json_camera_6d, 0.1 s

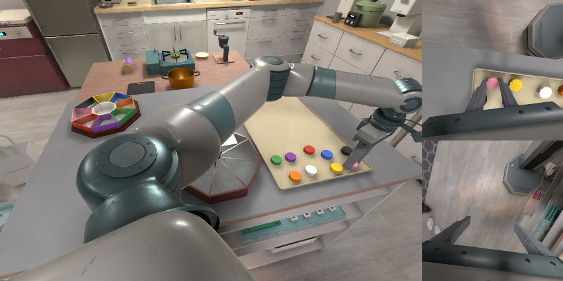R 523 349 -12, 0 72 70, -47 -62 63, 128. L 482 76 664, 0 72 70, -87 34 -35, 35. Base. Head 62 44. Camera 538, 0 -72 -70
{"right": {"position": [0.523, 0.349, -0.012], "rotation": [-0.883, 0.327, -0.335, -0.469, -0.615, 0.634], "gripper": 0.128}, "left": {"position": [0.482, 0.076, 0.664], "rotation": [0.487, 0.608, -0.627, -0.873, 0.338, -0.351], "gripper": 0.035}, "base": [0.000, 0.000, 0.000], "head": [1.083, 0.770]}

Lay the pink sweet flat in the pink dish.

{"right": {"position": [0.523, 0.349, -0.012], "rotation": [-0.883, 0.326, -0.336, -0.468, -0.615, 0.635], "gripper": 0.128}, "left": {"position": [0.481, 0.069, 0.657], "rotation": [0.487, 0.608, -0.627, -0.874, 0.337, -0.351], "gripper": 0.033}, "base": [0.000, 0.000, 0.000], "head": [1.082, 0.769]}
